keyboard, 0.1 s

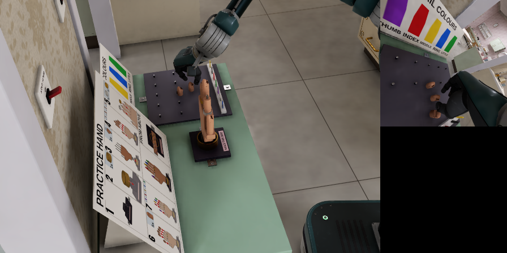R -50 860 1113, 12 97 21, -86 -1 51, 13, tips 15 27 125, 15 67 126, 6 43 74, -10 40 66, -21 39 60. Base. Camera 905, -4 69 72, 100 6 0

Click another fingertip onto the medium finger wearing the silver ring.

> f9
